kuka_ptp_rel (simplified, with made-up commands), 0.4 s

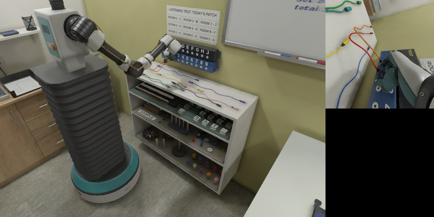R joints 35 14 80 56 -78 -97, 633 -206 962, 62 7 -78, 2 99 11, 2, tips 19 34 107, 19 56 109, 7 46 63, -10 43 56, -22 42 50. Torso joints 408. Base. Camera -459 -1155 1549, 58 57 -58, 68 -73 -3

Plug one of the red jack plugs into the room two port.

PTP_REL {A1 -0.74, A2 0.11, A3 1.30, A4 0.01, A5 -0.18, A6 0.55}
GRIP(9.1)
SET_thumb({thumb_x -0.7, thumb_y -24.0, thumb_z 13.3})
SET_index({index_x -5.0, index_y 23.3, index_z 14.1})
